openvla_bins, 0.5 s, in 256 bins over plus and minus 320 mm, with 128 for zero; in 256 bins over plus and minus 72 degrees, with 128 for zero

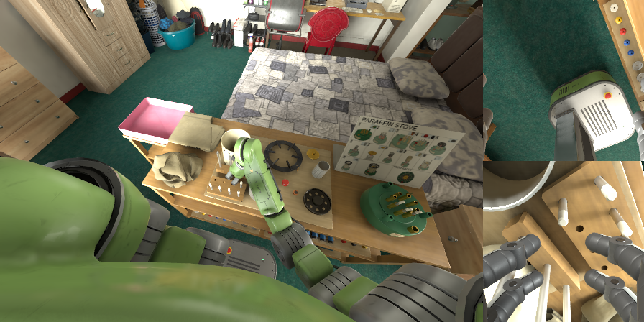R -16 66 737, -15 39 91, -71 60 -37, 37, tips 18 -27 147, 18 27 146, -18 27 147, -18 -27 147. L -495 286 676, 0 53 85, 70 -60 38, 126, tips 18 74 147, 18 -74 147, -18 -74 147, -18 74 147. Base. Camera 783, 0 -53 -85

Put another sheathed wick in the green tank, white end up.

129 130 130 128 128 128 74 128 129 128 128 127 128 128 127 128 128 129 128 128 128 128 128 128 128 255 128 128 128 128 128 128 128 128 128 128 128 128 128 128 128
